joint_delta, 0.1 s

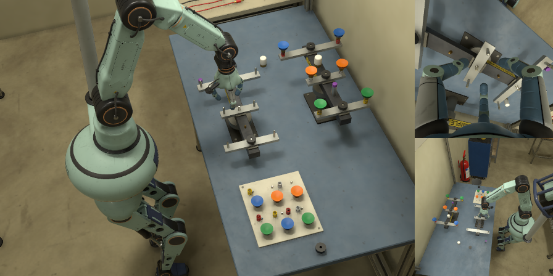R joints -5 11 122 0 40 -86, 379 34 166, 0 1 -100, -1 100 1, 63, tips 0 -39 147, 34 20 147, -34 20 147. Torso joints 288. Base. Camera 132 -1267 1597, 7 62 -78, 97 -23 -9

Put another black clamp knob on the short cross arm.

R500479488500536500499t500499500i500500500m500501500
